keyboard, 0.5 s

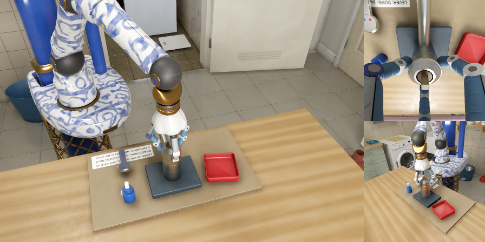R -37 639 598, 1 100 1, 97 -1 -24, 48, tips 0 -32 147, 28 17 146, -27 16 146. Camera 781, -1 67 75, 100 1 0

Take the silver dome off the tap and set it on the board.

> r47 x16 thumb 0 9 -7 index -11 -6 -12 middle 11 -6 -12
